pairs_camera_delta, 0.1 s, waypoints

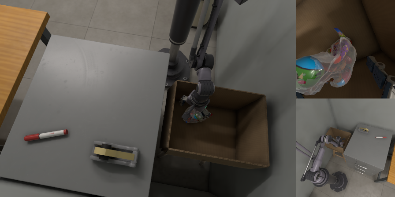R 204 55 820, 3 38 92, -76 -59 27, 94. Camera 1357, 3 -32 -95

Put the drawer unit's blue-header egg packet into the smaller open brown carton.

position x=+0 y=+0 z=+0 rotation rx=-0.9 ry=+0.7 rz=+0.7 grip=+4
